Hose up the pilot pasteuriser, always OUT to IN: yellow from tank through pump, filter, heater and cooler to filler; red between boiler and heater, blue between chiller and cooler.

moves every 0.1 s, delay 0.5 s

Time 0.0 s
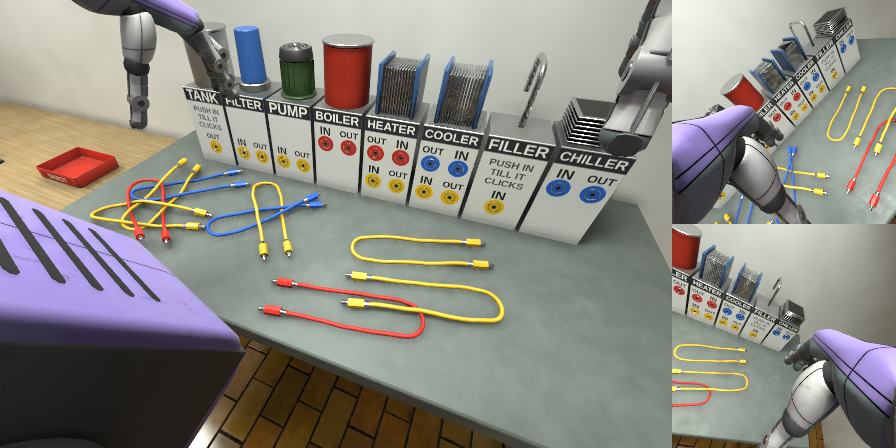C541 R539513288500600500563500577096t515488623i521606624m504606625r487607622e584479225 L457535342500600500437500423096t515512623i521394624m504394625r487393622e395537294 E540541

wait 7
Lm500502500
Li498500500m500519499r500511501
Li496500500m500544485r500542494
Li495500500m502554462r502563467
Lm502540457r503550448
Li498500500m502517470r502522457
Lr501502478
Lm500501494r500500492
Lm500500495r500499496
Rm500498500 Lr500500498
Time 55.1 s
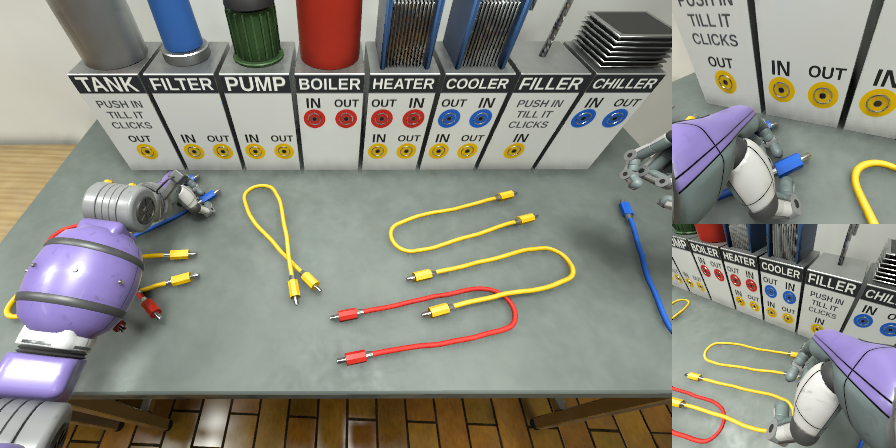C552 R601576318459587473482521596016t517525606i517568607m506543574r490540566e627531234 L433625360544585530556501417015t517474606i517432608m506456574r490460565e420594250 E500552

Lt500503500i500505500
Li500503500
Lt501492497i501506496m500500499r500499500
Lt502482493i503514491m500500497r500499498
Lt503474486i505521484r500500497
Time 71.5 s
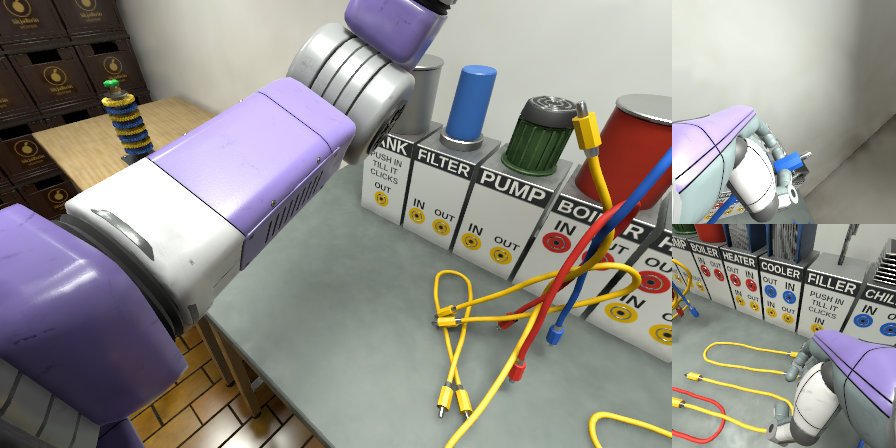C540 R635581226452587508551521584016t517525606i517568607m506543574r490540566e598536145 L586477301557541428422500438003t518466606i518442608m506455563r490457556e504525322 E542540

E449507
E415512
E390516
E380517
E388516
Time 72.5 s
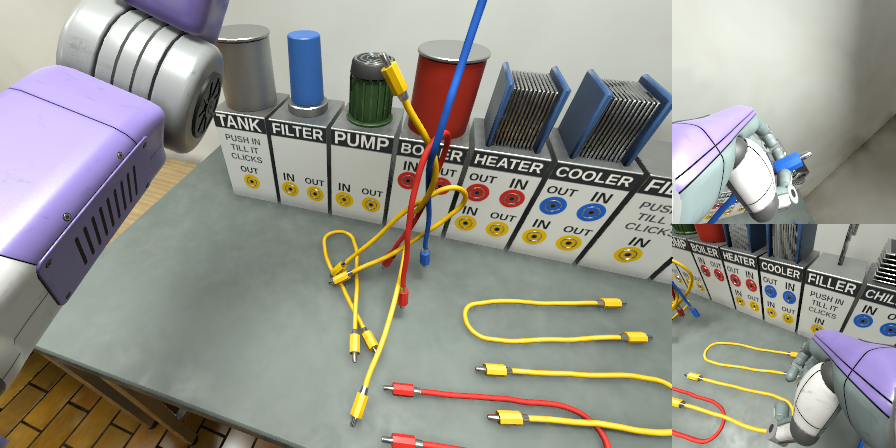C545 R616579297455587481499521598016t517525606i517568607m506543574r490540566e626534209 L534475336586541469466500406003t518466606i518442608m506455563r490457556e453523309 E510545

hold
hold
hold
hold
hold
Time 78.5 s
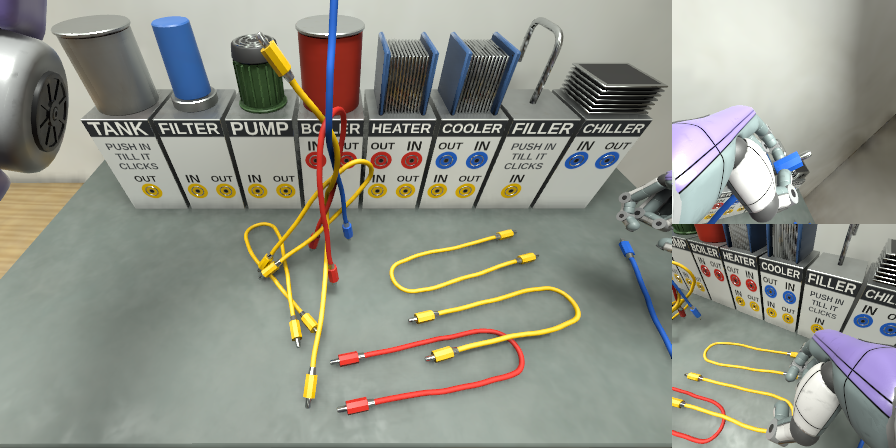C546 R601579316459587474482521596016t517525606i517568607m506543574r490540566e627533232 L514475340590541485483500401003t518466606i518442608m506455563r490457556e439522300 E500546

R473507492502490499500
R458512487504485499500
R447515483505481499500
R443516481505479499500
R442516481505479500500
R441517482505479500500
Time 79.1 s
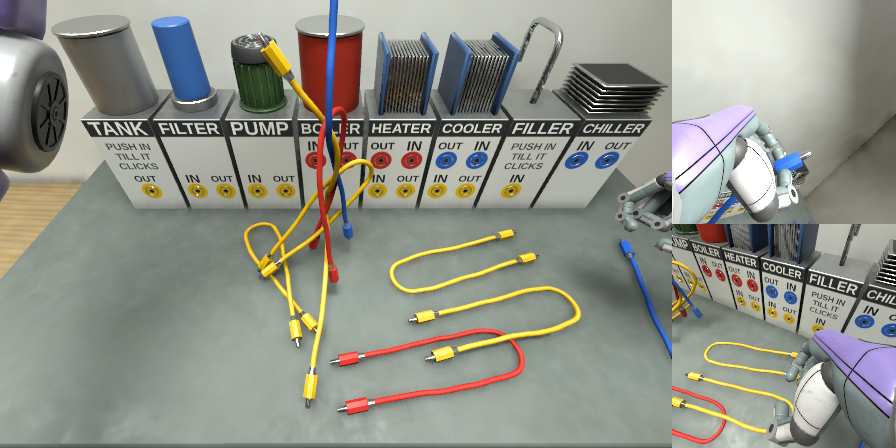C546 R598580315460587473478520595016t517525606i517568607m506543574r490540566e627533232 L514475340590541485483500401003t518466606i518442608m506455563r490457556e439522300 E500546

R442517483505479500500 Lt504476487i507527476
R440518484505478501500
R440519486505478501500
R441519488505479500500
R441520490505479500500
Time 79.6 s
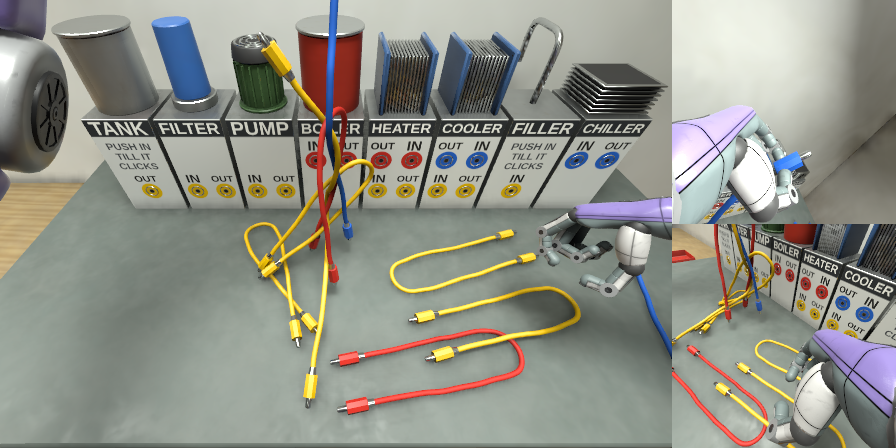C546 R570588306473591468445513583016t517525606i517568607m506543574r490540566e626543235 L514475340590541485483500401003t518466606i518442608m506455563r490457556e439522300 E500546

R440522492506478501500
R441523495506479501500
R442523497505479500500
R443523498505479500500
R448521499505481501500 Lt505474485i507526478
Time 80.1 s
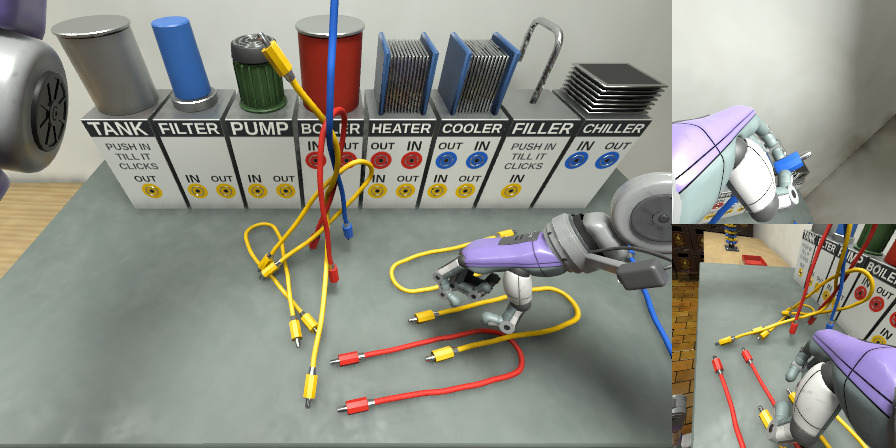C546 R538598298486594468417506555016t517525606i517568607m506543574r490540566e613568249 L514475340590541485483500401003t518467606i519443607m506455563r490457556e439522300 E500546

R454519498505484501500
R465515499504487501500
R475511499503491501500
R487506500501495501500
R495502500
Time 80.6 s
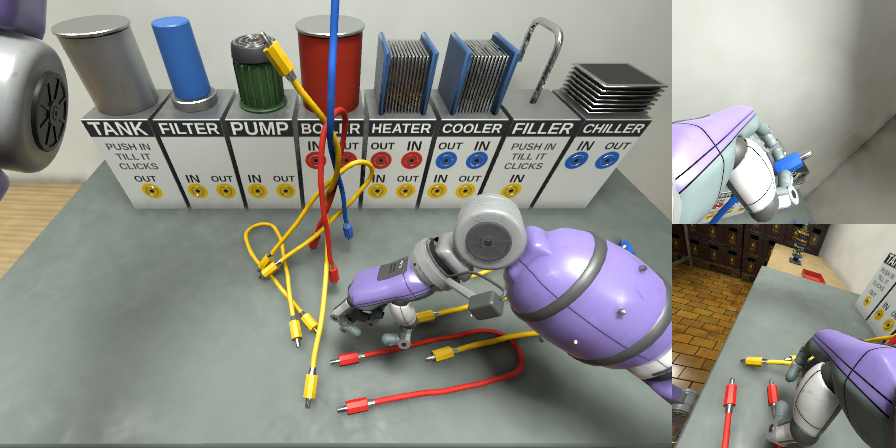C546 R507611296497596474402502519016t517525606i517568607m506543574r490540566e589583266 L514475340590541485483500401003t518467606i519443607m506455563r490457556e439522300 E500546

hold
hold
hold
hold
R501500500
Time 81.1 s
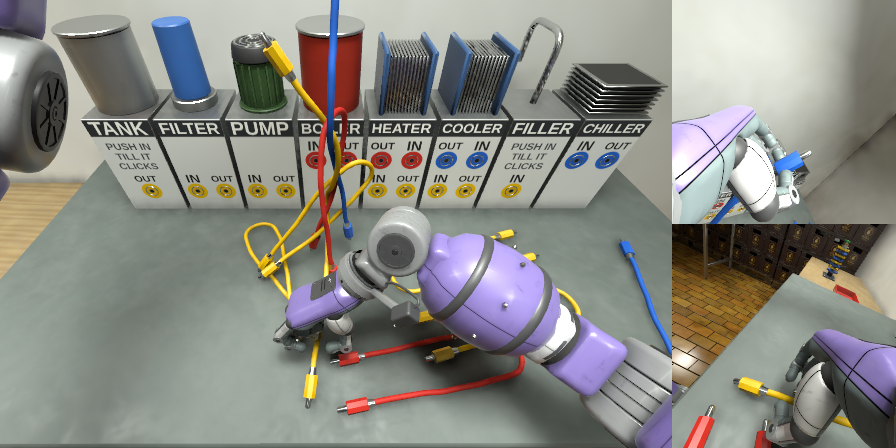C546 R493617296500598478400500501016t517525606i517568607m506543574r490540566e578586271 L514475340590541485483500401003t519467606i518443607m506455563r490457556e439522300 E500546

R502499500
hold
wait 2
R497512486499500500500
R495523474498500500500
R496522478498500500500
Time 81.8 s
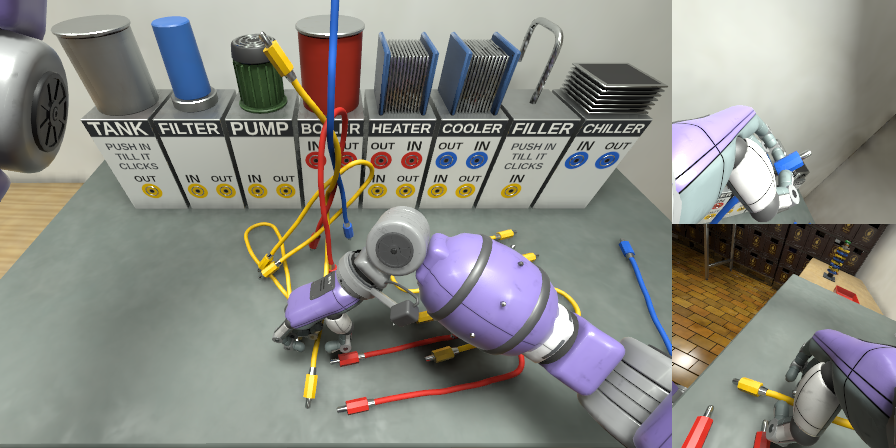C546 R494617296500598478400500501016t517525606i517568607m506543574r490540566e579586270 L514475340590541485483500401003t519467606i518443607m506455563r490457556e439522300 E500546

R498514490
R499509497
R500506499r500500501
R500504499
Lt503474484i506526479
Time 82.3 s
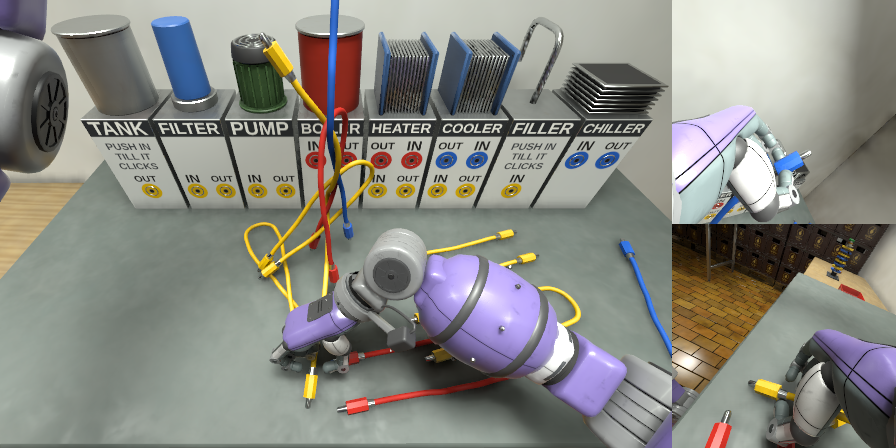C546 R492624288500597476400500501016t517525606i517568607m506543574r490540566e579589266 L514475340590541485483500401003t519467606i518443607m506455563r490457556e439523300 E500546

R500500500
Rr501500500
hold
Rt500502500i500497500
Rt500505500i500495500
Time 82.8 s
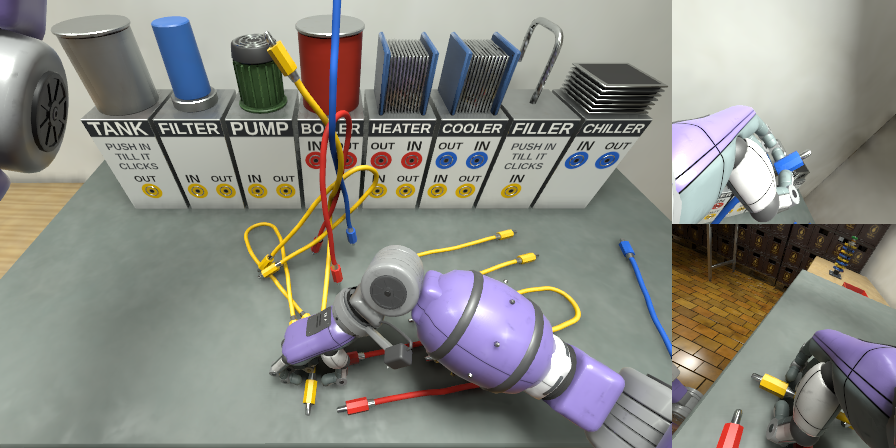C546 R492627287500597476400500501015t517525606i517568607m506543574r490540566e579590264 L514475340590541485483500401003t519467606i518443607m506455563r490457556e439522300 E500546

Rr499500500
Ri500495500
Ri500495500
Rt500502500i500495500
Rt500502500i500495500
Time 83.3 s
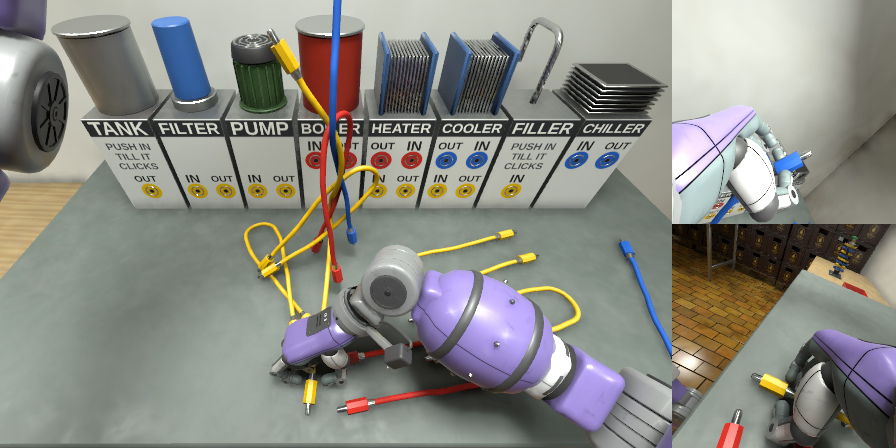C546 R492627287500597476400500501012t517527606i517566608m506543574r491540566e579590264 L514475340590541485483500401003t518467606i519442607m506455563r490457556e439522300 E500546

Rt500503500i500501500
Rt501509496i502490495m500500499r500500499
Rt502519489i504481487m500500497r500500497
Rt504526483i506475481
Ri506476482m500500497r500500497
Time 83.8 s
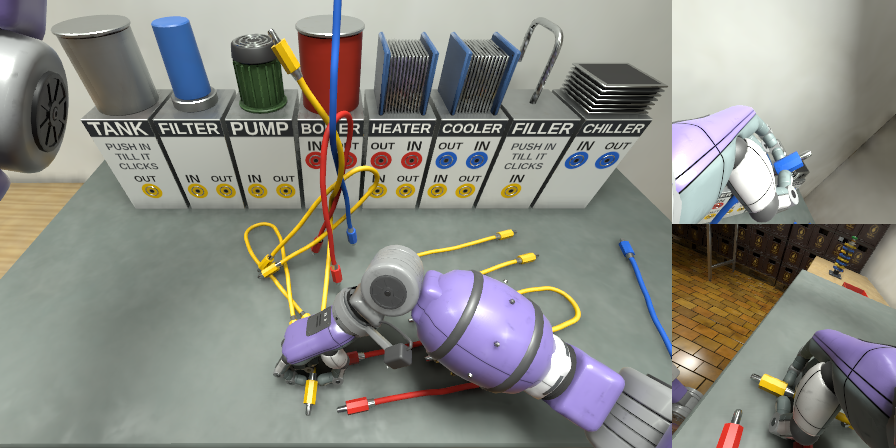C546 R492627287500597476400500501005t517531606i518560608m506543574r490540566e579590264 L514475340590541485483500401003t518467606i519442607m506455563r490457556e439522300 E500546

Rt503522487i504479486m500500497r500500497
Rt503518490i504482489m500500497
Rm500500497r500501497
Rt503518489i504481488m500500497
Rm500500497r500501497
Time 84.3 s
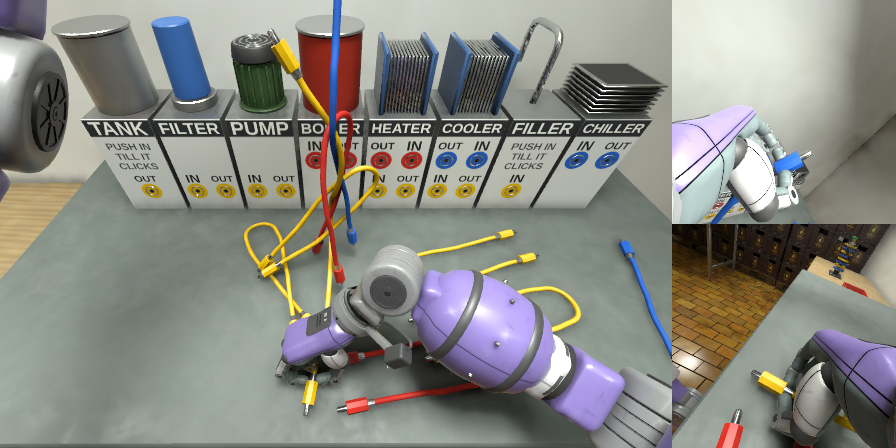C546 R492627287500597476400500501001t517534605i519557607m507543571r490540563e579590264 L514475340590541485483500401003t518467606i519442607m506455563r490457556e439522300 E500546

Lt504474483i506526480
Rm500500497r500501498
hold
hold
Rm500502499r500501499
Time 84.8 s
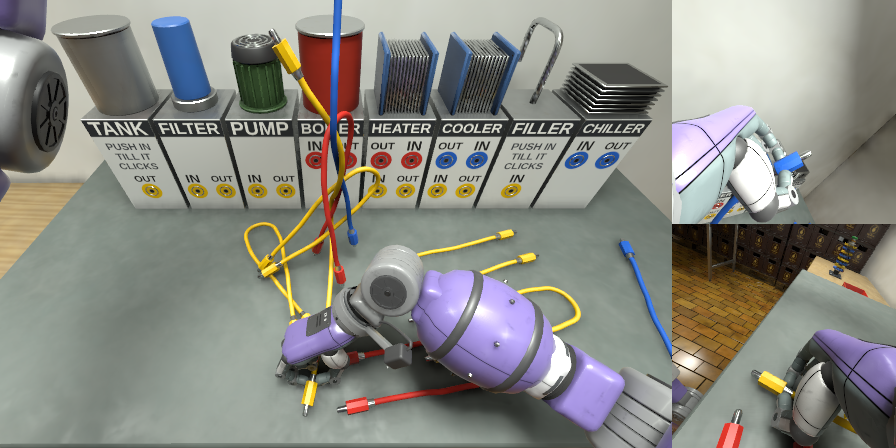C546 R492627287500597476400500501001t517535606i518558607m507544566r490541558e579590264 L514475340590541485483500401003t518467606i519442607m506455563r490457556e439522300 E500546

R500499500 L497500500
R500495500 L486501499500498501500
R500490500 L475502498500496502500
R501488500 L468502498500495502500
R503488500 L465503498500495502500
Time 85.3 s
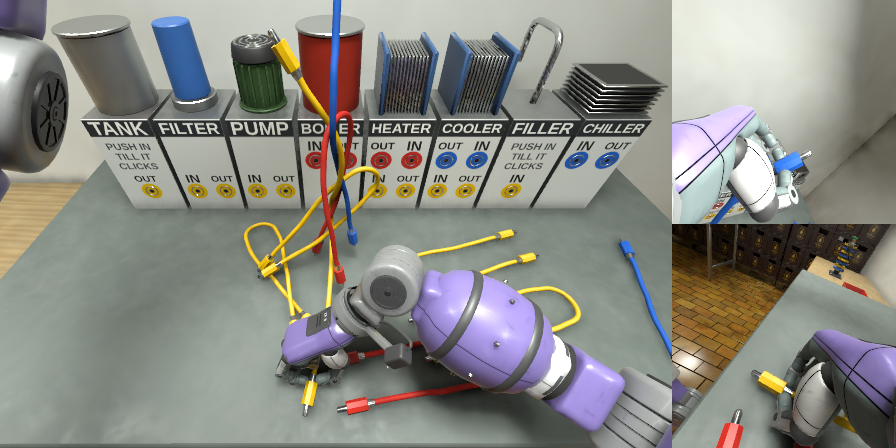C546 R492627287500597476400500501001t517535606i518558607m507544563r490542556e579590264 L514475340590541485483500401003t518467606i518442608m506455563r490457556e439522300 E500546

R507490500500502500500 L462504498500494502500
R511491499500503500500 L459504497500494502500
R513494499500503500500 L456505497500494503500
R514495499499503500500 L454505497500493503500
R515496500499504500500 L452505498499493503500
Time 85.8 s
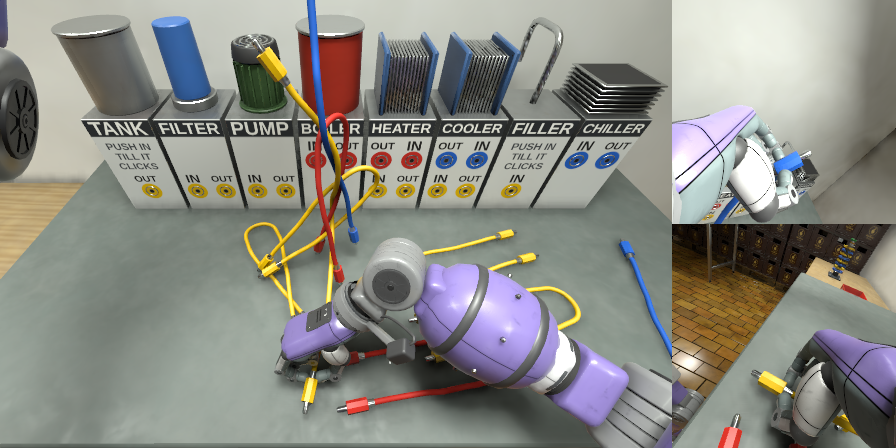C546 R493622287500597476400500501002t517535606i518558607m507545562r490543556e580589266 L501476339590542491490499400003t518466606i518442608m506455563r490457556e431525298 E500546

R516496500500504500500 L451504497499492503500
R516497499500504500500 L451504497500492503500
R516497499500504500500 L450505497500492503500
R516498499500504500500t503521487i504479486 L449506497499492503500
R516498499500504500500t503523485i505477484 L450505497499493503500
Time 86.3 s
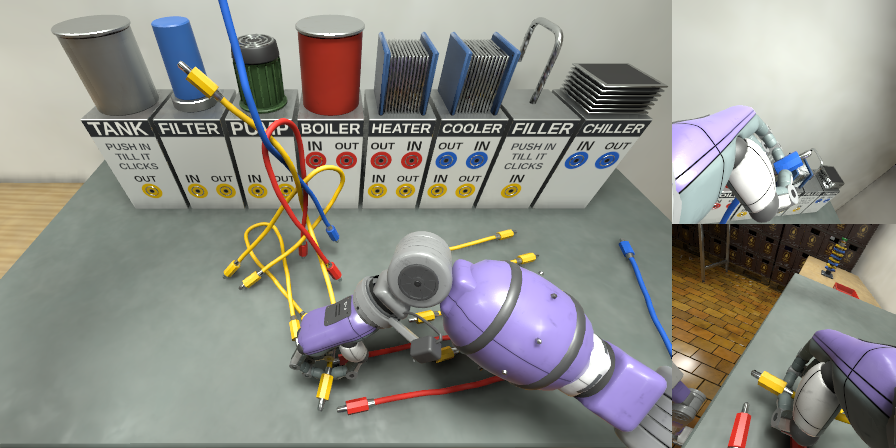C546 R500618287498597476400500507002t517535606i518558607m507545562r490543556e587587263 L477479338589546502503499400003t518467606i518442608m506455563r490457556e416528292 E500546

R516498499500504500500t505525482i506475481 L450505498500493503500
R516498500500504500500t505526482 L451505498500492503500
R516499499499504499500 L453505497499492503500
R515498499499504500500i506475481 L455505497499493503500
R514498500500504500500 L457505498500493503500
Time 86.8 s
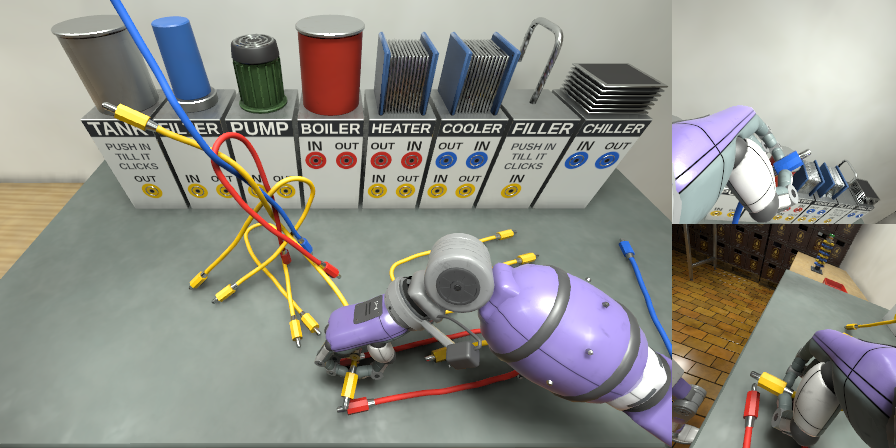C546 R508617287496597476401500514002t516535606i519558608m507545562r490543556e595584258 L450482337586549515518499402003t518467606i518442608m506455563r490457556e403530283 E500546

R513499500500504500500 L459504498500493503500
R513498499500503500500 L462503498500494503500
R511498499500503500500 L466503498500495502500
R510499500500503500500 L470503498499495502500
R508499500 L475503499499496502500
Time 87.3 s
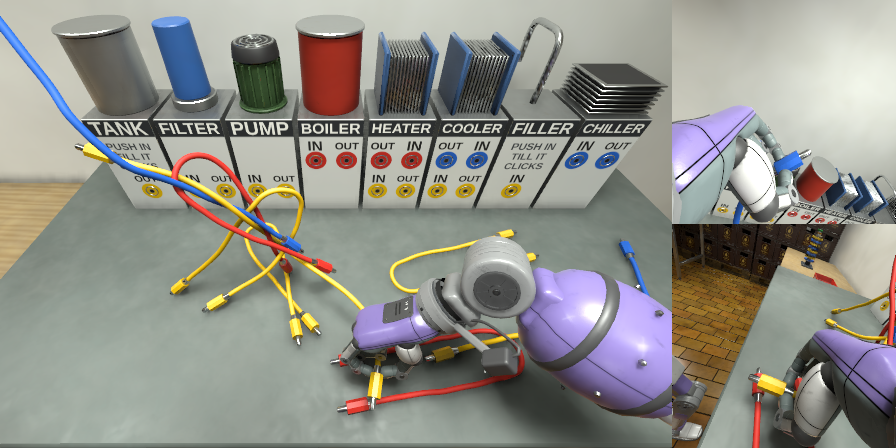C546 R516616287495597476402500521000t516537605i519555606m507545562r490543556e602580253 L425485336581553526531499405003t519467606i518442608m506455563r490457556e393531273 E500546

R505499500500501500500 L487501499
R502500500 L496500500500499501500
L500500500
hold
hold
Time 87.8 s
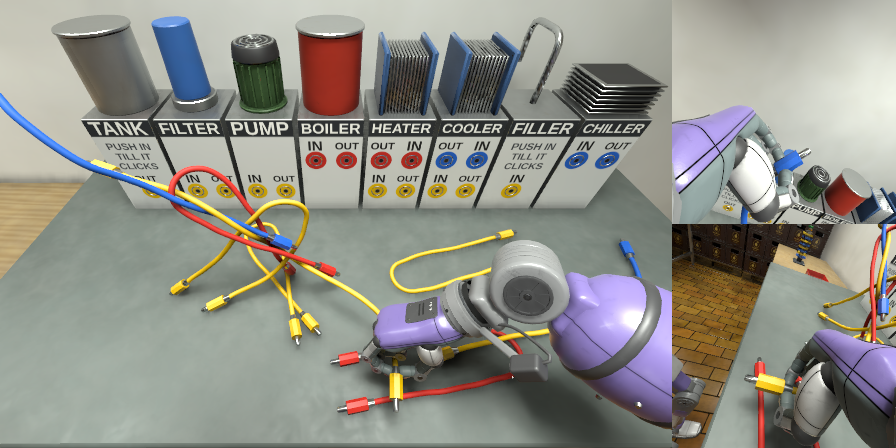C546 R522615287494597477403500526000t516537605i519555607m507545562r490543556e607577249 L407487336576555533540500408003t519467606i518442608m506455563r490457556e389530268 E500546

Lt503474482i506526481
hold
hold
hold
hold
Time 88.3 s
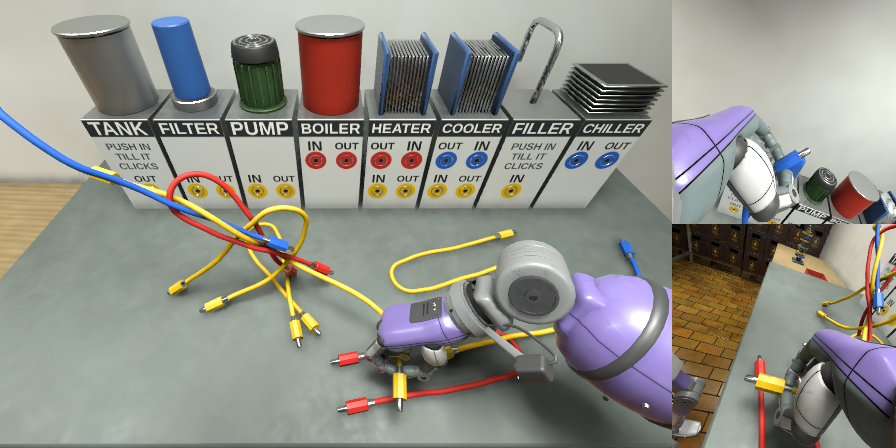C546 R522615287494597477404500526000t516537605i519555607m507545562r490543556e607577249 L406488336576556534541500409003t519467606i518442608m506455563r490457556e389530267 E500546

Lt502475484i507527478
L498497499500500500500
L492492499501499499500
L485487499501497498500
L481484498501497498500
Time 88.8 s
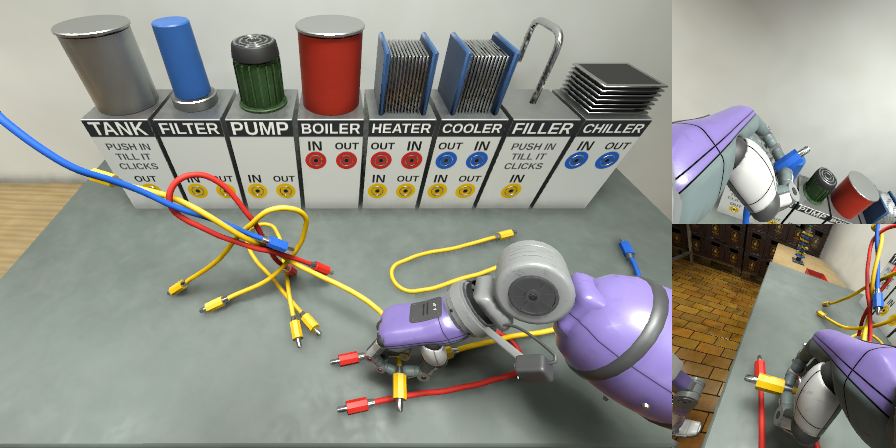C546 R522615287494597477404500526000t516537605i519555607m507545562r490543556e607577249 L406488336576556534541500409002t520465605i518441609m506455563r490457556e389530267 E500546

L479481497501496498500
L477480498502496498500
L475478498502496497500
L475478498502496497500
L475477497502495497500
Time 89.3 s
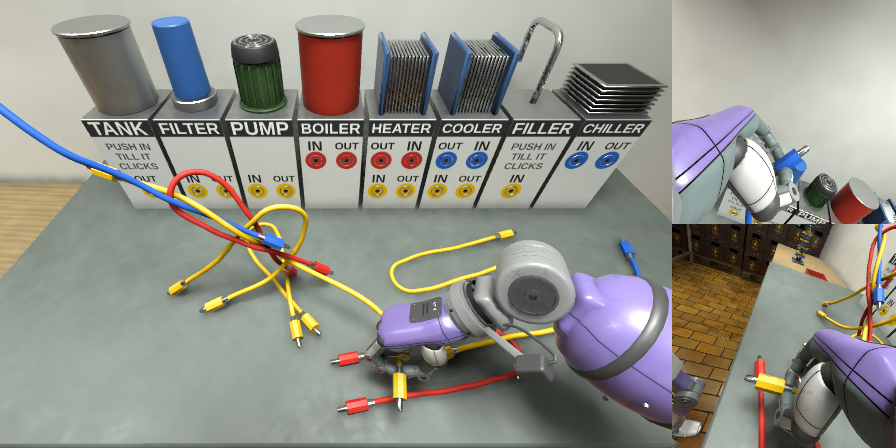C546 R522615287494597477404500526000t516537605i519555607m507545562r490543556e607577249 L401482335576553537544500410002t520465605i518441609m506455563r490457556e389526267 E500546

L475477497502495498500
L476478497502495498500t502476485i507528477
L477480498502496497500
L480482499501496497500
L483484499501496498500
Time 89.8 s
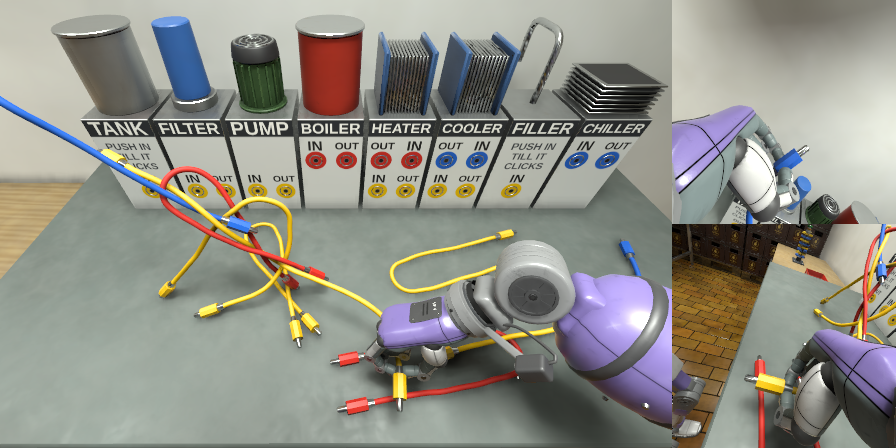C546 R522615287494597477403500526000t516537605i519555607m507545562r490543556e607577249 L388471334576547545551500414002t520465605i518441609m506455563r490457556e390514266 E500546

L487487499501497499500
L493493499
hold
hold
hold
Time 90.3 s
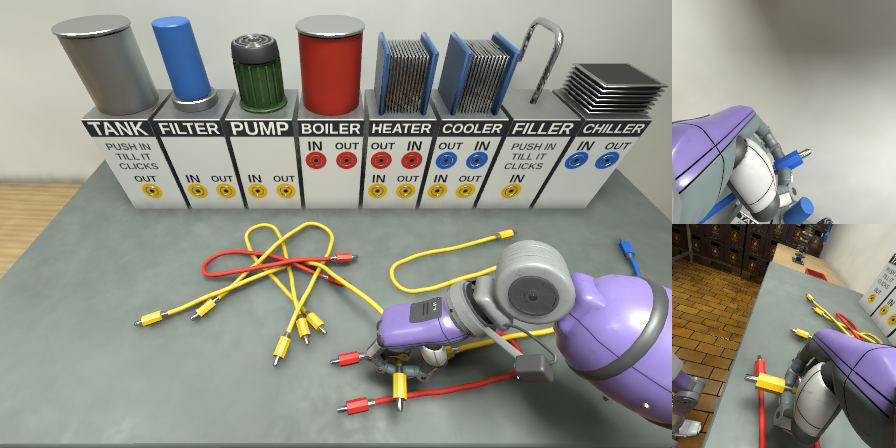C546 R522615287494597477404500526000t516537605i519555606m507545562r490543556e607577249 L376460333575542551556500417002t519465605i518441609m506455563r490457556e394499263 E500546

hold
hold
Lt502477486i507528476
hold
hold
